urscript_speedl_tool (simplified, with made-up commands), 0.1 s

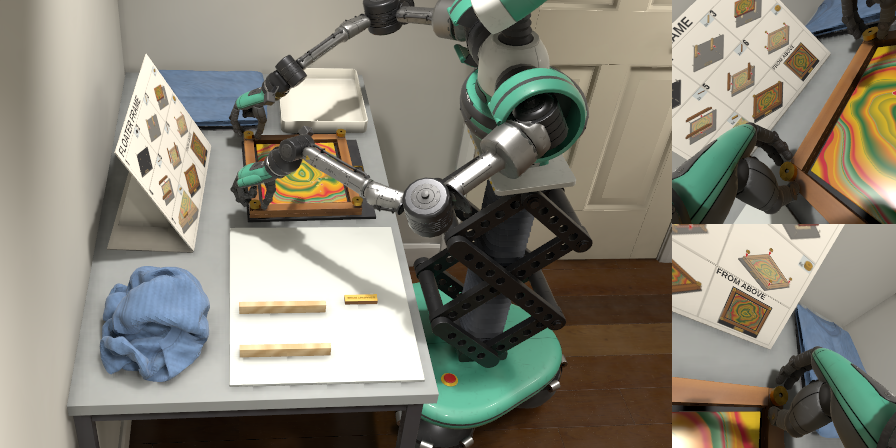R -140 1251 1898, 1 100 0, -96 0 30, 31, tips 15 24 125, 24 69 126, 7 70 125, -10 40 60, -22 40 54. L -102 1252 1606, 0 100 1, 93 0 -36, 30, tips 16 -25 124, 24 -69 125, 6 -70 125, -9 -40 59, -21 -39 55. Base. Camera 1300, 4 63 78, 100 -7 0

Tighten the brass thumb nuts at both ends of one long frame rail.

right: speedl(in_tool([0.001, -0.004, -0.002, 0.02, 0.00, -1.72]), a=5)
right: rq_move(171)
right: set_thumb([0.000, 0.000, 0.000])
right: set_index([0.000, 0.000, 0.000])
right: set_middle([0.000, 0.000, 0.000])
right: set_ring([0.001, 0.003, 0.015])
right: set_little([0.000, 0.000, 0.000])
left: speedl(in_tool([0.003, -0.003, -0.003, 0.01, 0.02, -1.70]), a=5)
left: rq_move(172)
left: set_thumb([0.000, 0.000, 0.000])
left: set_index([0.000, 0.000, 0.000])
left: set_middle([0.000, 0.000, 0.000])
left: set_ring([0.000, 0.009, 0.002])
left: set_little([0.000, 0.000, 0.000])
set_base([0.000, 0.000, 0.00])
